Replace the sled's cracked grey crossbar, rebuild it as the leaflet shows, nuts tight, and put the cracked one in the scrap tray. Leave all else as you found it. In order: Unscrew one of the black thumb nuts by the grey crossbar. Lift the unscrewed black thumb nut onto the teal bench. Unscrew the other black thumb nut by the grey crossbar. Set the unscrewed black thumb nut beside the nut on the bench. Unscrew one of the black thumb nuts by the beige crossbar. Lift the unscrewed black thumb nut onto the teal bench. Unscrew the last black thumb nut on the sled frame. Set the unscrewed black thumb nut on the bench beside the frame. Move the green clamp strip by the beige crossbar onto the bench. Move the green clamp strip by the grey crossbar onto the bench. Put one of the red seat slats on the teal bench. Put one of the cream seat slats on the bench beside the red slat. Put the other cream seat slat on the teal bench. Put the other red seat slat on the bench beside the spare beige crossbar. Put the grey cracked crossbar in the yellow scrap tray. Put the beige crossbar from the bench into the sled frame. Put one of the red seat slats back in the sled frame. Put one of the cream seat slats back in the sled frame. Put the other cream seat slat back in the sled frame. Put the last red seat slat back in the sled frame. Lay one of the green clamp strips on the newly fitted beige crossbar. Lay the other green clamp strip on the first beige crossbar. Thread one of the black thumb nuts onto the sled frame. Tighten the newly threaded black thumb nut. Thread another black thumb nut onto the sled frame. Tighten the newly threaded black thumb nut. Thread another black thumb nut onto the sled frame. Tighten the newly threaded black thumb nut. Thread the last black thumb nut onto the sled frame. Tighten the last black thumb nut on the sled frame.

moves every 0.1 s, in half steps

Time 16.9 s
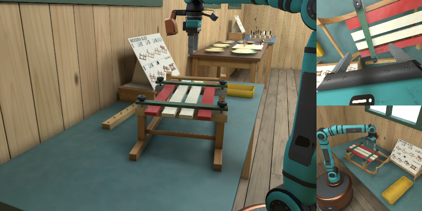C519 R536541548500600500471500404110

R501498498
E498490
E493465
E487434
E483410
E483407
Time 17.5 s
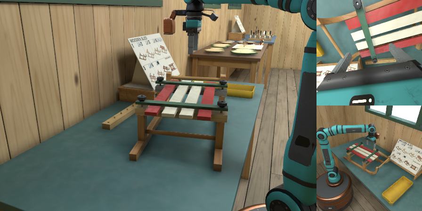C519 R536542548500600500471500404110

E486426
hold
hold
hold
hold
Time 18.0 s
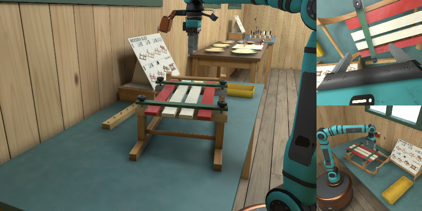C519 R536542548500600500471500404110

hold
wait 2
R511488495500508500460
R523482493500522500460
R537480490500554500460
R545484488500584500463
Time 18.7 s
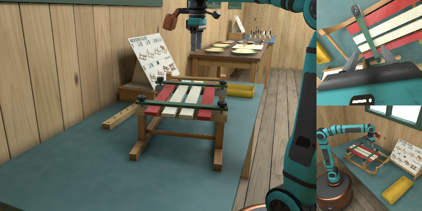C519 R539540547500600499458500409066

R545490488500604500500
R543494488502610499500
R540496490501612499500
R537498490501612498500
R538498490500612500500
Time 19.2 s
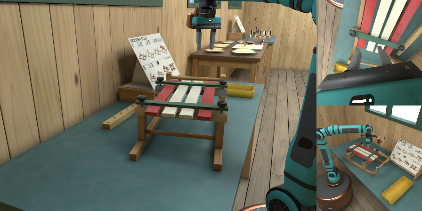C519 R549539545500600500402500481048

R538500490500612500500
R537502492500612500500
R535504491500612498500
R535506491501612498500
R535508490501610497500
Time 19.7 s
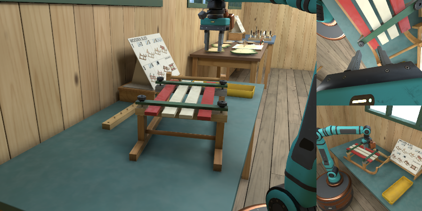C519 R556540544499600500418500558048

R535512490500610500500
R534514491500612500500
R530516492500612500500
R528520491498612499500
R527524492498612500500
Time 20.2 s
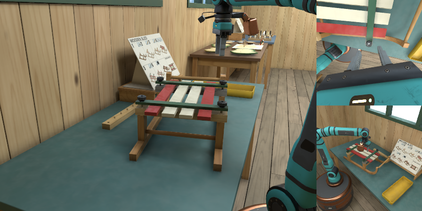C519 R564544542499600500493500600048

R525526494500612500500
R521532494500612498500
R519536494499608498500
R517552494500592500500
R514564495500568500500
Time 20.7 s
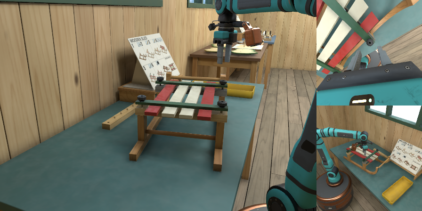C519 R568554541500600500574500567048

R510562496500538500500
R505548497500516500500
R504524498
R502508497
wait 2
R501498498
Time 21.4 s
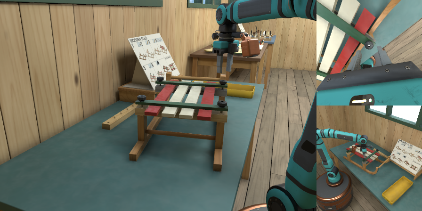C519 R569562541500600500582500558048

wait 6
R502496497
hold
R502496497
hold
hold
R502510497
R502526497
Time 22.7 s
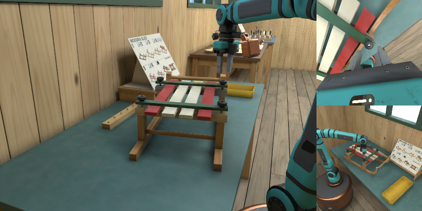C519 R569563541500600500581500558048

R502546497
R501556496
R501550498
R501538498
R501520498
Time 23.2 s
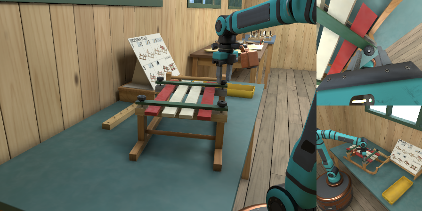C519 R569574541500600500581500558048

hold
hold
hold
R501496498499500502460
R501498498499500502460
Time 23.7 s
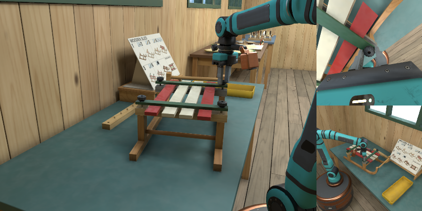C519 R569574540500600500581500558031

R501498498500500500467
hold
R501498498500496500500
R501498498500468500500
R501498498500434500500
R501498498500402500500
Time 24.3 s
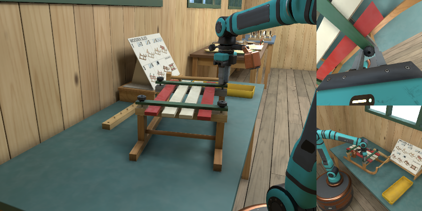C519 R570574541500600500564500577031

R500496497500384500500
R500496497500374500500
R501496497500372500500
R501496496500372500500
R500496496500372500500
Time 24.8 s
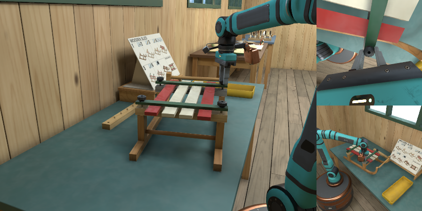C519 R570574541500600500471500596031

R501496494500372500500
R500496494500372500500
R502496494500372500500
R500496494500372500500
R501496494500372500500
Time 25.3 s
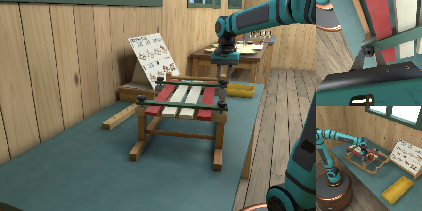C519 R569574541500600500404500527031

R502496493500372500500
R503494493498372502500
R502494494498372502500
R503494495500372500500
R503494495500372500500
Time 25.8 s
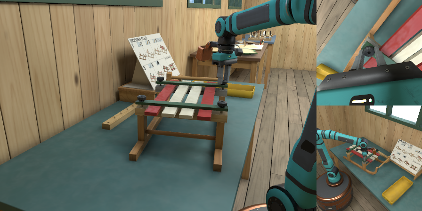C519 R569574541500600500426500432031

R504494495500372500500
R504494496500372500500
R504494495500372500500
R505494496500372500500
R504494498500372498500
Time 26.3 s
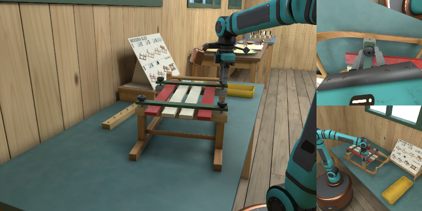C519 R569574540499600500519500402031

R504494498500372498500
R504494499501372498500
R504492500501372498500
R504492501501372498500
R503492500502382499500
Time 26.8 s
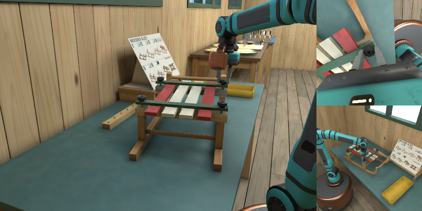C519 R569574540499600499593500463031

R503492501502396499500
R502492501502428499500
hold
hold
hold
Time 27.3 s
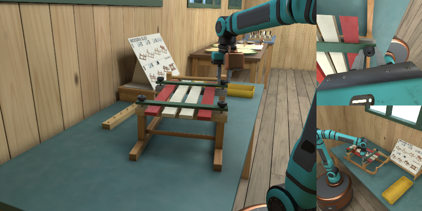C519 R569574540500600499600500503031

hold
R502492502502500500513
hold
hold
hold
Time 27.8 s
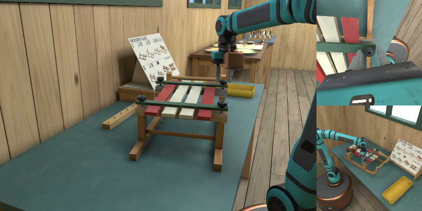C519 R570573541500600500600500503044

R502498496500512500500
R502498498500544500500
R500498498500580500500
R500500498500608500500
R502500498500624500500
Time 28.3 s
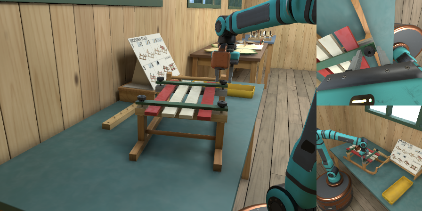C519 R569573541500600500589500454044

R501498497500630500500
R502498499500632500500
R501498499501632501500
R502498497502632501500
R501498496502632501500
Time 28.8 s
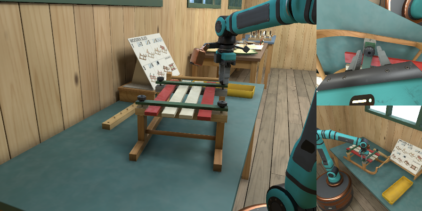C519 R569573541500600500515500401044

R500498498500632500500
R502498498500632500500
R501498498500632500500
R501498497500632500500
R500498497500632500500
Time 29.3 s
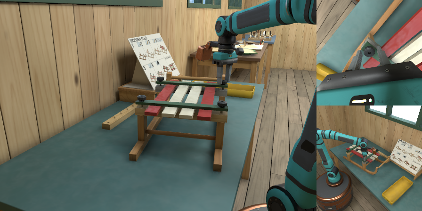C519 R569573540500600499416499446044

R501498498501632498500
R503498499501632498500
R502498499502632499500
R500498498502632500500
R502498498500632500500
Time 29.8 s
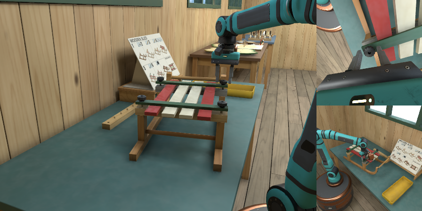C519 R569574540500600500411500546044

R501498497500632500500
R502498499499632498500
R500498497499632499500
R501498498500632500500
R501500498500632500500
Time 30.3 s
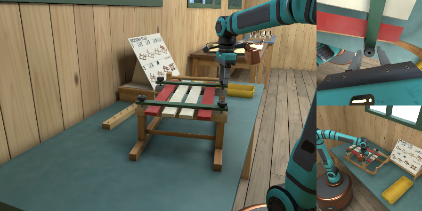C519 R569574540500600500496500600044

R502498498500628500500
R500498498498616500500
R501498498498594501500
R501498497500558500500
R502498499
